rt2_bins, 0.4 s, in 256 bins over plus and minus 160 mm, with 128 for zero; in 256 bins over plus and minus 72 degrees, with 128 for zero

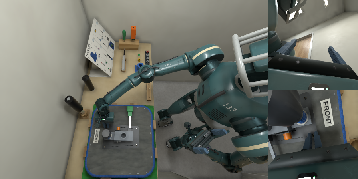R 657 -109 93, 11 34 -93, 95 -32 0, 10. L 226 156 421, -6 11 99, 95 31 2, 110. Base. Camera 559 105 964, -16 -43 -89, -95 30 3

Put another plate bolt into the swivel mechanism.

0 128 128 132 128 128 128 198 128 128 128 128 128 128 0 128 128 128
